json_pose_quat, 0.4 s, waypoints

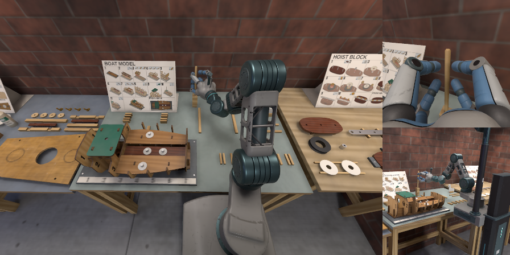R 745 134 188, 92 38 0, 27 -65 -71, 37, tips 0 -28 158, 29 0 158, 0 28 157, -29 0 157. Base. Head 0 52. Camera 16 164 665, 62 0 -78, 0 -100 0
{"arm": {"position": [0.745, 0.134, 0.188], "rotation": [0.393, -0.692, 0.137, -0.590], "gripper": 0.037, "thumb": [0.000, -0.028, 0.158], "index": [0.029, 0.000, 0.158], "middle": [0.000, 0.028, 0.157], "ring": [-0.029, 0.000, 0.157]}, "base": [0.000, 0.000, 0.000], "head": [0.001, 0.899]}

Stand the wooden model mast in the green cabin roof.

{"arm": {"position": [0.757, 0.138, 0.187], "rotation": [0.391, -0.692, 0.138, -0.590], "gripper": 0.038, "middle": [0.000, 0.029, 0.158], "ring": [-0.030, 0.000, 0.158]}}
